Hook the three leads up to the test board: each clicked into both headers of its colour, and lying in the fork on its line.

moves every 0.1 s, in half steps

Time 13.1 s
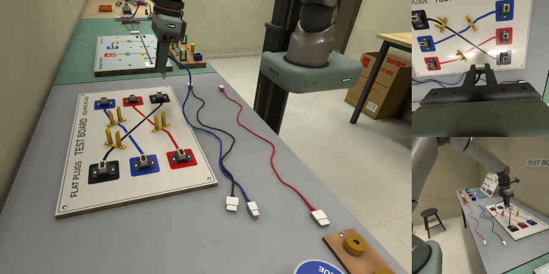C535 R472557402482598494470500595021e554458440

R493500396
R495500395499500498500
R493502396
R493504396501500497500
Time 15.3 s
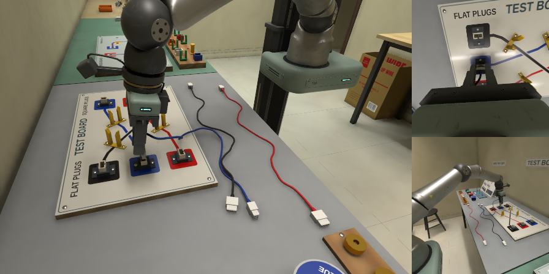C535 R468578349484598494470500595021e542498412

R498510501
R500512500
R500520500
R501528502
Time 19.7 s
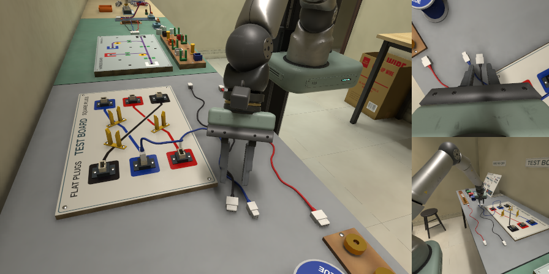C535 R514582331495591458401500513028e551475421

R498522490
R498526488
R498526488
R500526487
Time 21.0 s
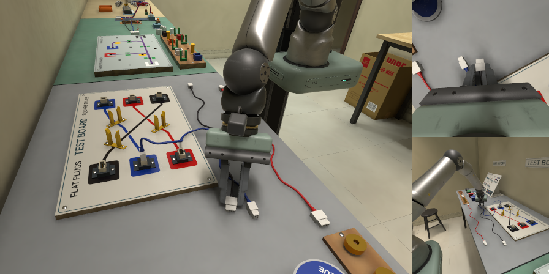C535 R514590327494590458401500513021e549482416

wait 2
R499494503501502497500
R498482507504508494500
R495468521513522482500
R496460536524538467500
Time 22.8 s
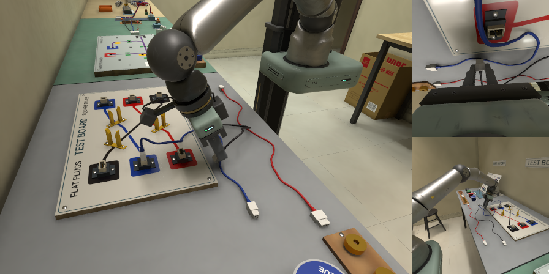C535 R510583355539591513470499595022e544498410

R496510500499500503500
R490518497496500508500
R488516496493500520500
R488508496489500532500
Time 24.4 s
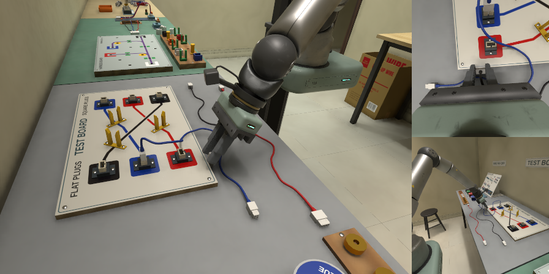C535 R503585353454588486470500595022e583476407

R490500495
hold
hold
R502494499499500503500
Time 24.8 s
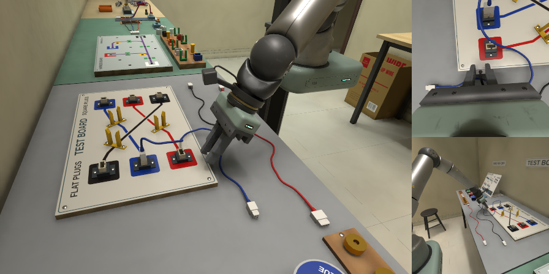C535 R502584352454587485470500595021e583477407

R509486501
R518488504498500505500
R517494506496500508500
R504504500498500507500
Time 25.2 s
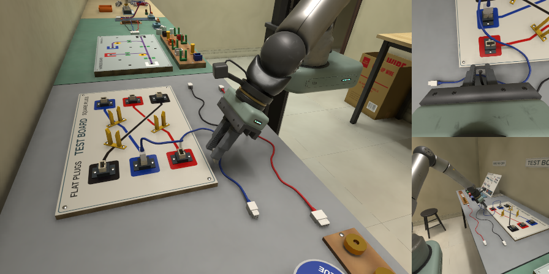C535 R505582353450585483470501595021e588475407

R488512496
R483512494
R485506495
hold
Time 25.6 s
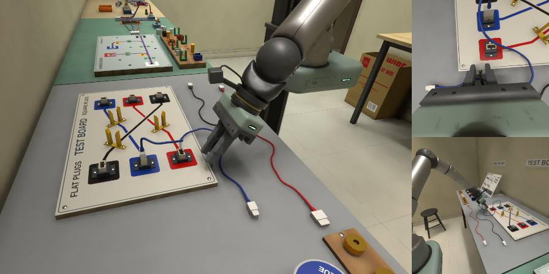C535 R502584352449585484470500595022e587477406

hold
hold
R497492499500500500490
R496480500500500500490
R484460497500500500490
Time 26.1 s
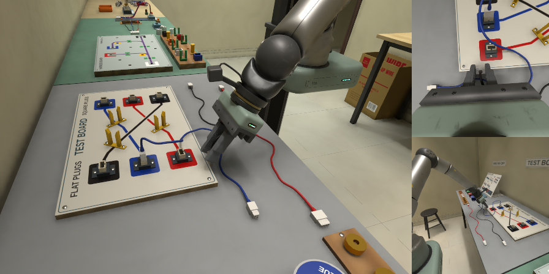C535 R502582352450585484470500595021e587476407

R473444495
R457430493
R441422490501500497500
R432426489
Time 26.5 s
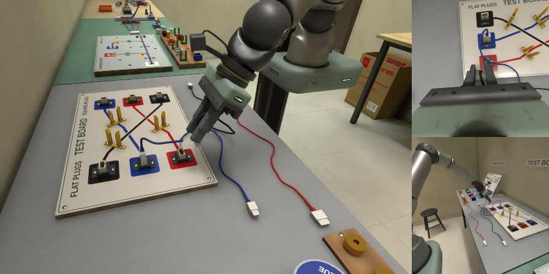C535 R493568351450585485470500595021e581472411

R427436487
R421456483499500498500
R410478483501500497500
R406496484
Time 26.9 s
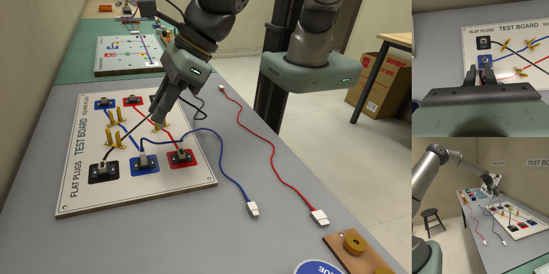C535 R475558347452586485470499595021e567475412

R409510485499498498500
R420528485499498498500
R433544487
R445556489500500500500
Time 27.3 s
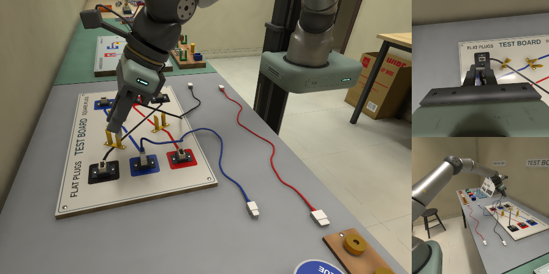C535 R457563344453587485469499595021e552489410

R450560491
R461554493
R476544494500500500500
R490526497
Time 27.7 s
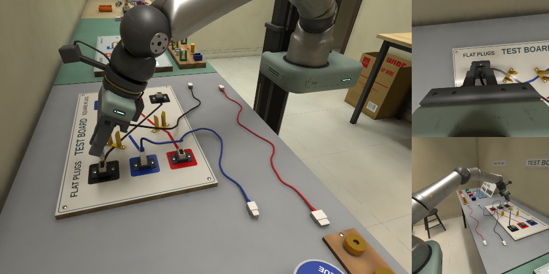C535 R449575343453587486470499595021e543503409

R497516499
hold
hold
hold
hold
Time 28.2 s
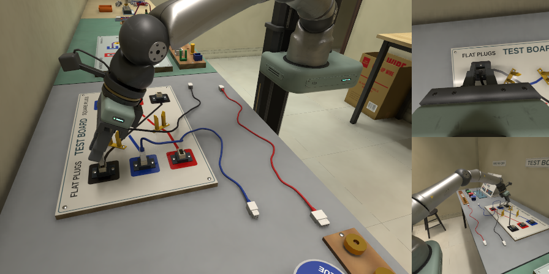C535 R448577343453587486470499595021e543504409

hold
R498500501499500503500
R499502503496498506500
R501504502
R502506499
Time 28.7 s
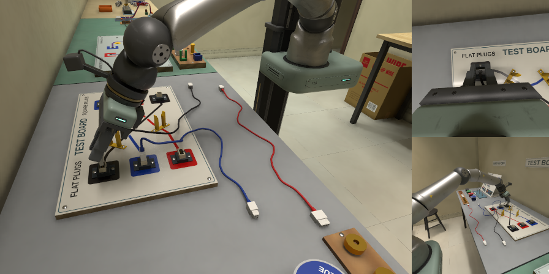C535 R448577343451586484469500595021e544502408

R499510498
R502512499
R500518500
R502528499
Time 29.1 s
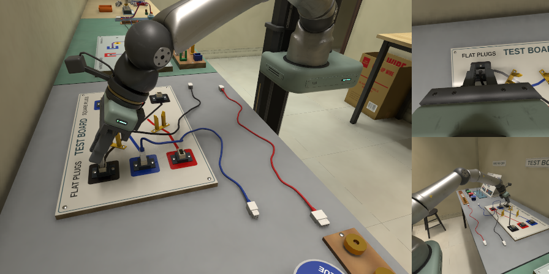C535 R448579343451585483469500595021e544503408

R503532501
R503536501
hold
hold
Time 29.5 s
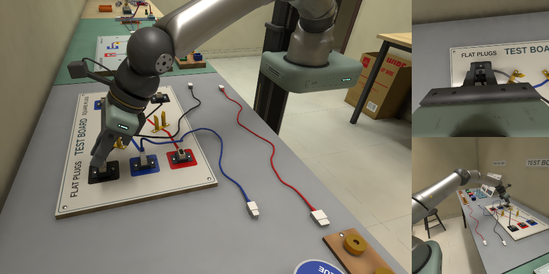C535 R448580343450585483469501595021e544504408

R503518501
R501510502
R501504502
R501502502
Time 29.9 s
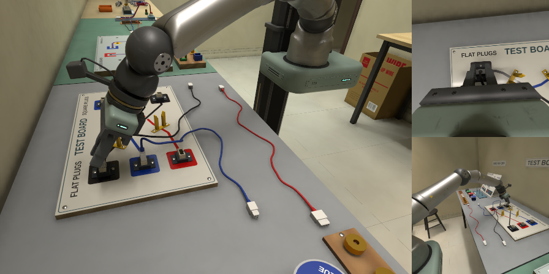C535 R448580343451585483469500595021e544504408

R501500502
hold
hold
R501500502502500499510
R501500502500500500505
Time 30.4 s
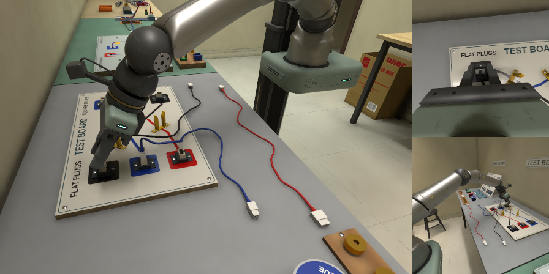C535 R448580343451586484469500595031e544504408

hold
hold
R504494500
R510484503
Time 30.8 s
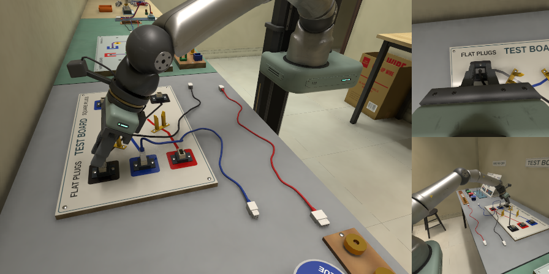C535 R449579343451585483469501595026e544503408

R520466507500502500500
R530448517501504497500
R535446536500512496500
R536460561496524491500
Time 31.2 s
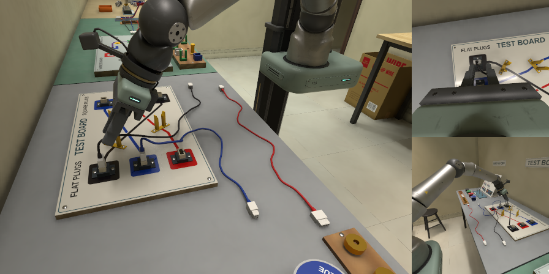C535 R456569349452587486475502597026e550491409

R536478585495536487500
R535490604496546482500
R539498614497552482500
R536502619498554484500
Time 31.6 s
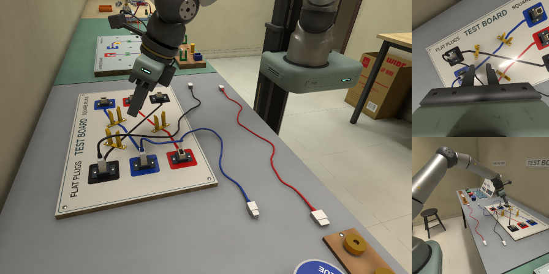C535 R464567372460592498510506599026e558478414

R537502616499554485500
R535502617500556487500
R539500620503558490500
R539500622504558492500
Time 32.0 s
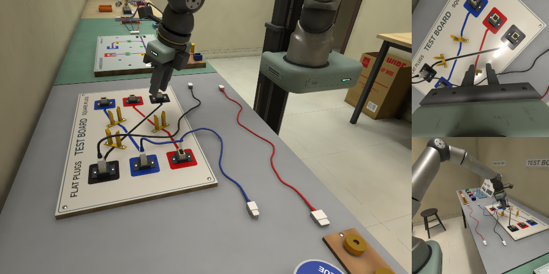C535 R472567398470594513551504586026e564470418

R539502620504558494500
R537500621505558496500
R536500619507556497500
R535502617508554499500
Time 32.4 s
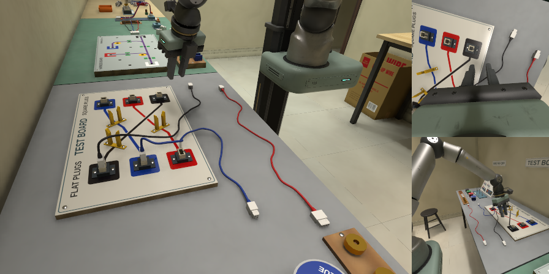C535 R481567424481594527582500557026e569466420

R533510610511552502500
R531524599511548502500
R527540582510540503500
R519554568508532504500
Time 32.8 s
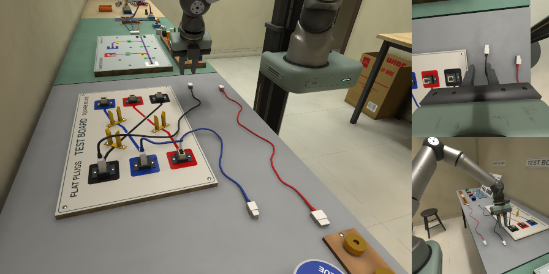C535 R487574444490592538596499527026e569469417

R515554550506522504500
R510542533505514502500
R506522517503508501500
R502508506
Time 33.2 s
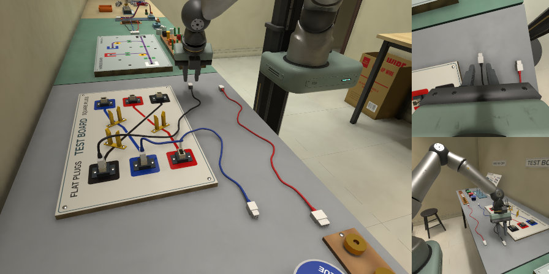C535 R489581450492591542598500517026e566474414

hold
hold
hold
hold
R500512504
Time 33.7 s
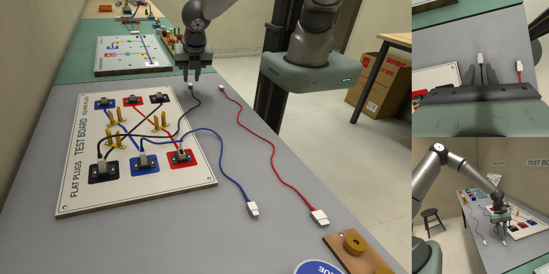C535 R489582450492591542598500518026e566474414

R500526511
R499534513
R499532513
R499526513
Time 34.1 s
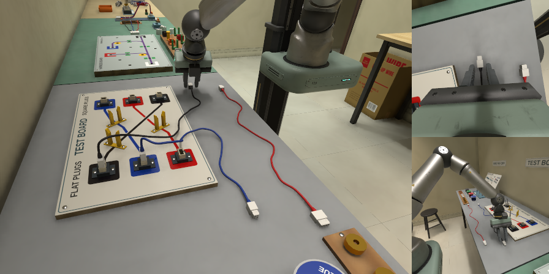C535 R489589453492591542598500518026e562477413

R499518509
R500510504
hold
hold
R500500500500500500487
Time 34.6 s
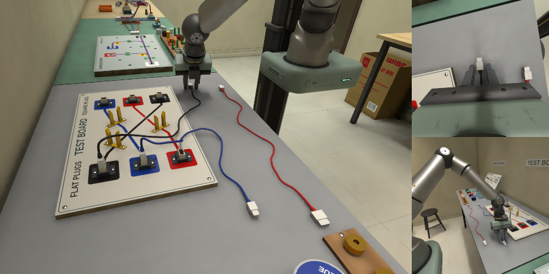C535 R489590454492591542598500518026e560478413

hold
hold
hold
R500496500499498498500
R499490498499496496500
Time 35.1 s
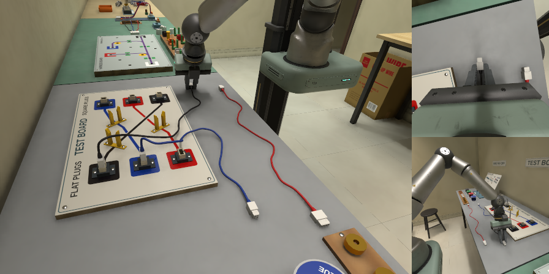C535 R489590454493591542598500518015e560478413

R499480492498488490500
R498468484495472476500
R497466475493456464500
R496474472489444455500
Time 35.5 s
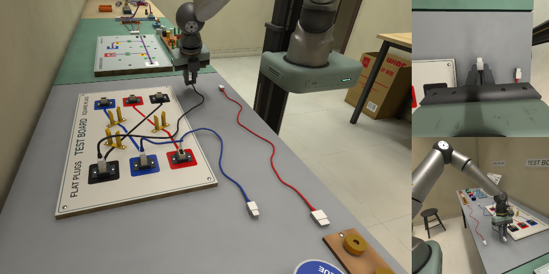C535 R489584451500593538591485538015e558472419

R498486467485438450500
R497494465481436449500
R497498463477434451500
R496500465474434454500
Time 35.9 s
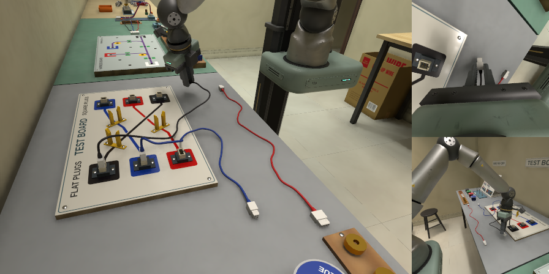C535 R488582443519594529552465578015e547470429

R496502467470436456500
R497500465467438457500
R497500465466440460500
R498502467464440462500
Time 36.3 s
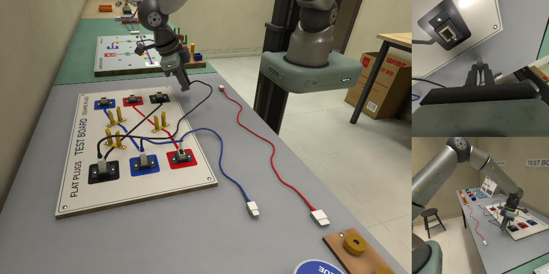C535 R487582436537591520499479598015e536473437

R498504473466450468500
R497504482476466477500
R498504490487482488500
hold
